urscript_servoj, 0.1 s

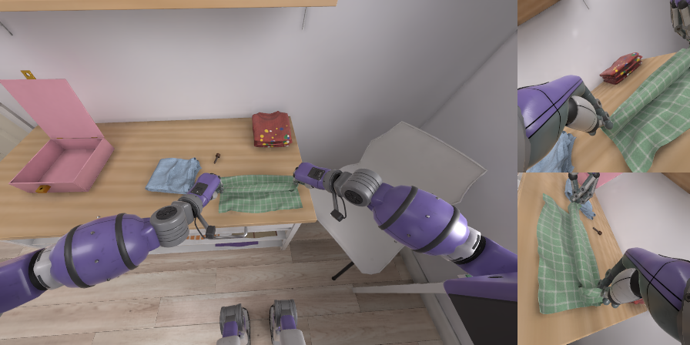R joints 31 52 -34 114 40 -32 -15, 461 -175 793, 37 -1 -93, 58 78 23, 0, tips 13 55 121, 23 53 126, 3 45 124, -13 47 122. L joints 53 52 -75 118 -23 -45 81, 454 99 796, 39 -15 -91, -85 33 -42, 0, tips 11 -54 121, 20 -41 122, 3 -56 129, -13 -47 122. Torso joints 437. Base. Head -5 55. Camera 156 -6 1309, 57 -5 -82, -9 -100 0
servoj([0.5345, 0.9160, -0.5952, 1.9863, 0.6926, -0.5598, -0.2625]) # right
rq_move(255) # right
set_thumb([0.013, 0.055, 0.121]) # right
set_index([0.023, 0.053, 0.126]) # right
set_middle([0.003, 0.045, 0.124]) # right
set_ring([-0.013, 0.047, 0.122]) # right
servoj([0.9313, 0.9156, -1.3093, 2.0676, -0.3962, -0.7838, 1.4055]) # left
rq_move(255) # left
set_thumb([0.011, -0.054, 0.121]) # left
set_index([0.020, -0.041, 0.122]) # left
set_middle([0.003, -0.056, 0.129]) # left
set_ring([-0.013, -0.047, 0.122]) # left
set_torso([0.437])
set_base([0.000, 0.000, 0.0000])
set_head([-0.0862, 0.9614])

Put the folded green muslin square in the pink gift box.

servoj([0.4906, 0.9190, -0.5844, 1.9998, 0.6610, -0.5422, -0.2507]) # right
set_thumb([0.021, 0.084, 0.100]) # right
set_index([0.018, 0.024, 0.111]) # right
set_middle([0.005, 0.034, 0.117]) # right
servoj([0.9171, 0.9208, -1.3349, 2.0680, -0.4500, -0.7910, 1.4467]) # left
set_thumb([0.020, -0.084, 0.101]) # left
set_index([0.018, -0.025, 0.112]) # left
set_middle([0.006, -0.036, 0.118]) # left
